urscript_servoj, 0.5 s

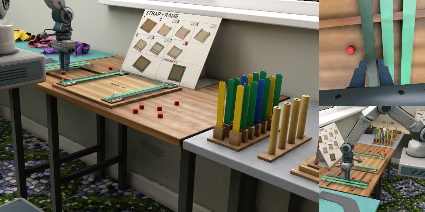R joints -45 54 -22 103 37 31 3, 507 237 22, 0 -1 -100, 7 100 -1, 22. Torso joints 525. Base. Camera -549 -1202 422, 73 62 -31, 65 -76 3
servoj([-0.7860, 0.9414, -0.3909, 1.7964, 0.6371, 0.5342, 0.0492])
rq_move(204)
set_torso([0.525])
set_base([0.000, 0.000, 0.0000])

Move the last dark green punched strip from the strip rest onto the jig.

servoj([-0.7842, 0.9404, -0.3885, 1.7972, 0.6340, 0.5331, 0.0507])
rq_move(255)
set_base([0.000, 0.000, 0.0002])
